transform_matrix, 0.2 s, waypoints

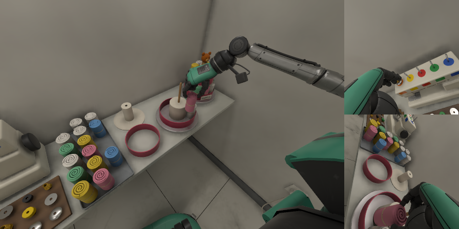R 484 -297 191, 20 -5 -98, 30 95 1, 23, tips 16 20 124, 15 73 125, 6 43 70, -10 41 61, -21 40 56. L 352 418 340, 1 0 -100, -86 -51 -1, 96, tips 15 12 123, 21 -106 124, 4 -106 125, -13 -107 122, -28 -104 102. Base. Head -24 39. Camera 134 -35 512, 62 -32 -72, -40 -91 5
right matrix: -0.932 0.304 0.197 0.484 0.299 0.953 -0.053 -0.297 -0.204 0.010 -0.979 0.191; gripper: 0.023; thumb: 0.016 0.020 0.124; index: 0.015 0.073 0.125; middle: 0.006 0.043 0.070; ring: -0.010 0.041 0.061; little: -0.021 0.040 0.056
left matrix: 0.513 -0.859 0.012 0.352 -0.859 -0.513 -0.004 0.418 0.009 -0.008 -1.000 0.340; gripper: 0.096; thumb: 0.015 0.012 0.123; index: 0.021 -0.106 0.124; middle: 0.004 -0.106 0.125; ring: -0.013 -0.107 0.122; little: -0.028 -0.104 0.102
base: 0.000 0.000 0.000
head: -0.417 0.681

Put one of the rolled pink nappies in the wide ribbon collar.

right matrix: -0.932 0.304 0.198 0.486 0.299 0.953 -0.054 -0.296 -0.205 0.009 -0.979 0.160; gripper: 0.009; thumb: 0.016 0.024 0.124; index: 0.015 0.070 0.125; middle: 0.006 0.044 0.070
left matrix: 0.513 -0.859 0.011 0.352 -0.859 -0.513 -0.001 0.417 0.007 -0.009 -1.000 0.340
head: -0.433 0.675
